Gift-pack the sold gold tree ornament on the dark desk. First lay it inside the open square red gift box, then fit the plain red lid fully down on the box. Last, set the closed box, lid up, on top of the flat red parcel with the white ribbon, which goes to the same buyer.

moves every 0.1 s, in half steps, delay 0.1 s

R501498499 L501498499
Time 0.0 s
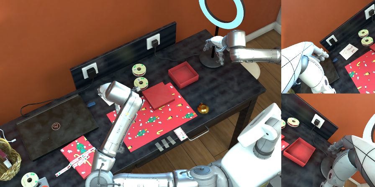C554 R577852565500600500449500586104t509490633i525612635m507613635r489613631e672838541 L456830483500600500551500414104t509510633i525388635m506387635r489387631e449827388

Lt500502500i500497499m500499500
Lt499509497i500488495m500493497r500497499
Lt498519490i500479487m500484490r500492495
Lt498524486i500476481m500477484r500482488
Lt498519487i500482483m500479483r500475482
Lt499511491i500491490m500489489r500483486
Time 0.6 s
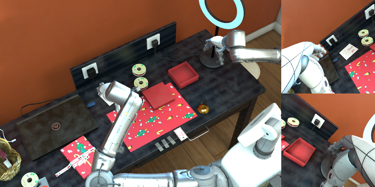C554 R577852565500600500449500586104t509490633i525612635m507613635r489613631e672838541 L456830483500600500551500414104t507529624i525368623m507371626r489377626e449827388

Li500496495m500494492
Lr500495494
Lm500497498r500496496
R501502493500496500500m500499500 Lm500499500
R499508486500490500500
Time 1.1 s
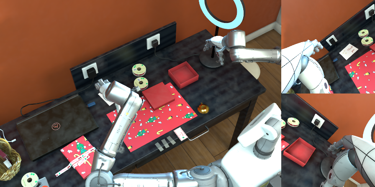C554 R577852565500600500449500586104t509490633i525612635m507613635r489613631e672838541 L456830483500600500551500414104t506538616i525357612m507358612r489357609e449827388

R495516476500482500500t500502500i500499500r500498500
R491524465500474500500t500508502i500496501m500498500r500496500
R490532458500468500500t500503500i500499500r500499500
R486536452499464501500t500503501i500498501m500499500r500497500
R486536450499462501500t500511502i500493502m500497501r500497500
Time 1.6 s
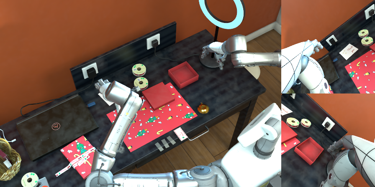C554 R575858558501600500433500575099t510495634i525609636m507611635r489610631e674842540 L456830483500600500551500414104t506538616i525357611m507357612r488357608e449827388

R486536450499462501500t500500499i500498500m500498500r500499500
R486538450499462501500t500500499i500499499m500496500r500497500
R488538451500462500500i500500498m500496499r500497500
R488538451500462500500t500501500i500497500m500495500r500495500
R486538450499462501500t500506501m500499500r500495500
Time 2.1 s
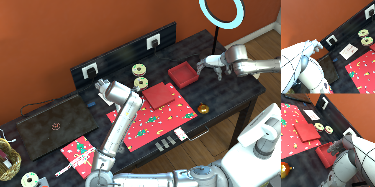C554 R571868545501600501411500546092t510498634i525606635m506606635r489606631e677849538 L456830483500600500551500414104t506538616i525357611m507357612r488357608e449827388

R486536450499462501500t501519501i500491502m500495501
R486536450499462501500t500500499i500497499m500497500
R486536450499462501500t500498499i500499499m500496500r500498500
R486536450500462500500i500501499r500498500
R486536452500464500500t500502500i500499500m500499500r500497500
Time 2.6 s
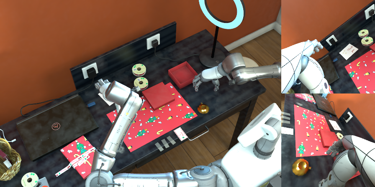C554 R567880530500600500400500508080t511503634i525600635m506600635r489600631e675857537 L456830483500600500551500414104t506538616i525357611m507357612r488357608e449827388

R488534457499466501500t500513500i500493501m500497500r500497500
R491526462497472500500t500501500i500497500
R495518473499480499500t500503500i500497500m500497500
R497510486500488500500t499495500i500502500m500499500
hold
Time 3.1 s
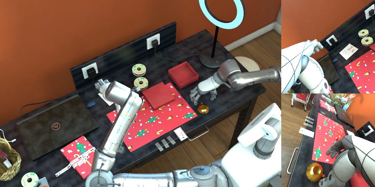C554 R564887521500600500401500483071t512508634i525595636m506597636r489597631e673860537 L456830483500600500551500414104t506538616i525357611m507357612r488357608e449827388

Ri500501500
hold
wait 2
R503498497
hold
hold
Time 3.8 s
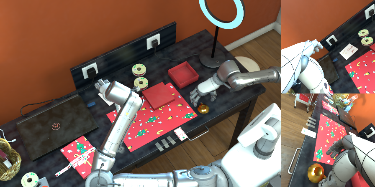C554 R564887520500600500402500481074t511506635i525596636m506596636r489597631e672860537 L456830483500600500551500414104t506538616i525357611m507357612r488357608e449827388

hold
R504508498
R506522497t500498500
R507536495t500499500
R506544497t500504500i500498500m500498500
R503542497t500500499i500499500m500499500
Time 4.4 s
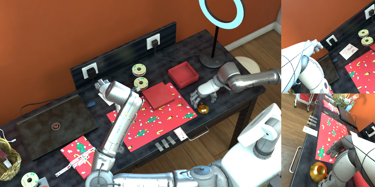C554 R565892520500600500402500481075t511505635i525596636m506596636r489597631e674863536 L456830483500600500551500414104t506538616i525357611m507357612r488357608e449827388

R503538497r500499500
R501530499t500504500i500497500m500498500
R501524499t500501500i500500499m500501500
R503512500i500501500m500501500
R503504500t500498500i500502500
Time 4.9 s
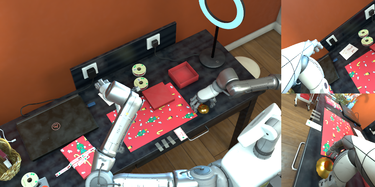C554 R565902519500600500402500481070t512508634i525594635m506595636r489596631e675869533 L456830483500600500551500414104t506538616i525357611m507357612r488357608e449827388

hold
Rt500502500i500499500m500498500r500498500
R501498499t501505500i500495500m500495500r500495500
Rt501509500i500492500m500492500r500492500
Rt502510500i500490500m500490500r500490500
R501498499t502511500i500490500m500489500r500489500
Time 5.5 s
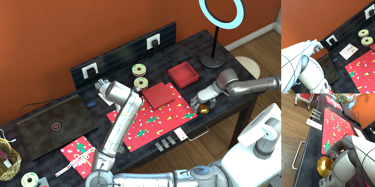C554 R565902520500600500402500481063t512512634i525591636m506591636r489591631e675869533 L456830483500600500551500414104t506538616i525357611m507357612r488357608e449827388

Rt500501500i500489500m500497500r500489500
Rt500503499i500499499m500500499r500497500
Rt501510499i499499499m500500499
Rt501516498i499498499m500498499
Rt501513499i499495500m500496499
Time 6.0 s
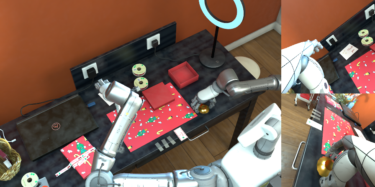C554 R565902519500600500402500481054t513516634i525586635m506587635r489581631e675869533 L456830483500600500551500414104t506538616i525357611m507357612r488357608e449827388

Rt501512499i500491500m500493499r500499500
Rt500512499r500498500
Rt501512499
R501496499t501514498i499493499m500495499 L506500500t500500499i500502502m500502502r500502502
R501482499t501514498 L512508508t500498501m500501500
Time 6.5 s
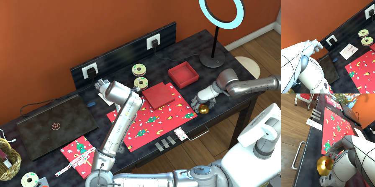C554 R565902519500600500402500481053t513516634i525584636m506585635r489579631e675869533 L456830483500600500551500414104t506539616i525357612m507357612r488357608e449827389

R501462499t501514498 L522520520t500500499m500501501r500501501
R500438503500502500500t501514498 L536536535t500499501i500501501m500501501r500501501
R498422511500504500500t501513498 L546548547i500502502r500502502
R486430539500510500500t501513498 L556558557t500499501i500501501m500499500
R475448569500516500500t501513498 L562564562t499496503i500502501m500501500r500503503
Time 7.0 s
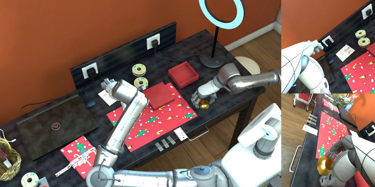C554 R565890521500600500401500483053t513516634i525585636m506585635r489579631e674862536 L463838491500600500551500414104t506537616i525360614m507359614r489359611e450832396

R466472591499520501500t501513498 L561566564t500499500i500501501m500501501r500501501
R464490599500522503500t501513498 L562566562501502501500t500498501i500503504m500505505r500503502
R464498599501524501500t501513498 L562564562t499496503i500503502m500501501r500502502
R464498599503524500500t501513499 L564564564t500499501i500501501m500500501r500501501
R462500601503524500500t501513499 L562566562t500499501i500502502m500503503r500501502
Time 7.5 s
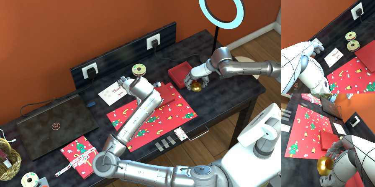C554 R555883544500600499400500501053t513516634i525585635m506585635r489579631e665857540 L479856508500600500550500414104t506534618i525363618m507362617r489363614e454843415

R462502601503524503500t501513499 L562568562t499497501i500502502m500502501r500503503
R466504594503522503500t501514498 L562566562501502499500t499487507i500508504m500505501
R470508581503520500500t501514498 L562566562t500499500i500503502m500502502r500503502
R480518555503514500500t501514498 L562566562t499499502i500499500m500499500
R491526524t500513498 L561564561t499496502i500501501m500500501r500502501
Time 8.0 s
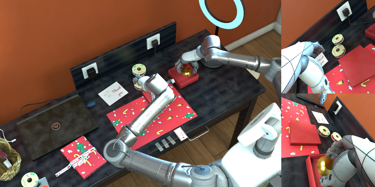C554 R544885571500600499403500523053t513516634i525585635m506585635r489579631e650856542 L497876528500600499550499413104t507528622i525369621m507366619r489367618e466857437

R499518507504502501500t500513498 L558560558t500502500i500499500m500501501r500501501
Rt500513498 L552554553t500502500i500502502m500504504r500501501e543524545
Rt500513498 L537540539t499501501i501500500m499500500
Rt500513498 L524526524t499491505i500506503m500502500
Rt500513498 L512514511t500501500i500501501m500502502
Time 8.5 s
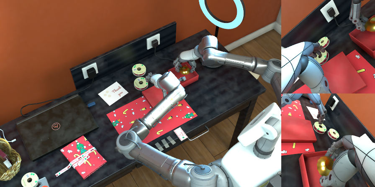C554 R544888573500600500403500524053t513516634i525585635m506585635r489579631e650857541 L510891542500600499550499413104t507528625i525369622m506367621r489368619e476863448

Rt500513498 Lt499497501i500502501m500502502
Rt500513498 Lt498491504i500505502m500504502
Rt500513498 Lt499503499i500498499m500499500
Rt500513499 Lt499501499i500500501m500501500
Rt500513499 Lt499509495i500496498m500499500
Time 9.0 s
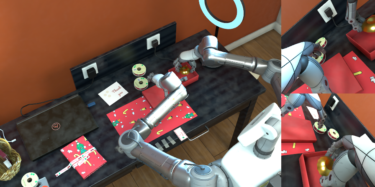C554 R544888573500600500403499524053t513516634i525585635m506585635r489579631e650857541 L511892543500600500550500413104t507521629i525374624m506370623r489368619e476863448

Rt500513499 L500496497i500498499
Rt500514498 Li500498499
Rt500514498 L500496497
Rt500514498
Rt500513498
Rt500513498
R499504499t500513498 L501504499
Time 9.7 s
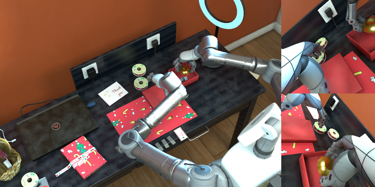C554 R544888573500600500403499524053t513516634i525585635m506585635r489579631e650857541 L511892543500600500550500413104t507528625i525369623m506369623r489368619e476863448

R500516500500502500500t500513498 L501516499
R501528499t500513498 L500528500
R500536497t500513498 L499534499501502501500
R500538497t500513498 L499534499
R501536499t500513498 L500530497500500500500
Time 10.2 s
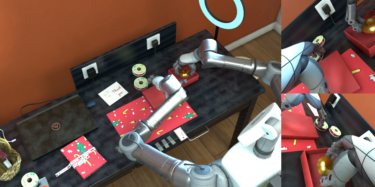C554 R544895573499600500403500525053t513516634i525585635m506585635r489579631e650861540 L511898543500600500549500413104t507528625i525369623m506369623r489368619e477866447

R501530499t500513499 L500524497t500501500m500501501r500501501
R500522497t500513499 L501522499
R500512497t500513499 L501516499
Rt500514498 L500506497
Rt500514498 Lt500503498
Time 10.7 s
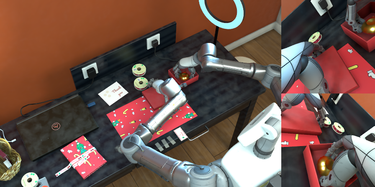C554 R544902573500600500403500525053t513516634i525585635m506585635r489579631e650865539 L511904543500600500549500413104t507526626i525369623m506370624r489369620e478870446

Rt500514498
Rt500507500i500497500m500498500 Lt500499500i500503503m500503503r500504503
Rt500499500i500499500m500499500 Lt501493502i500507505m500507505r500507505
Ri500501500m500501500r500501500 Lt501490504i500510507m500509507r500510507
Lt501489505i500511507m500510507r500510507
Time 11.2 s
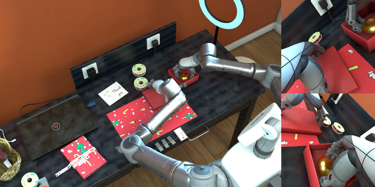C554 R544902573500600500403500525054t513515634i525585636m506586635r489579631e650865539 L511904543500600500549500413104t507524627i525374627m506375628r489375624e478870445

Rt500499500i500502500m500502500r500502500 Lt500497502i500504502m500505503r500505503
Rr500502500 Lt500495502i500502500m500499498r500502501
Rt499496500i500504500m500504500r500505500 Lt500489503i499503500m500499497r500502501
Ri500504500r500506500 Lt500486504i499504501m500501498r500502501
Rr500509500 Lt499488504i500505502r500504501
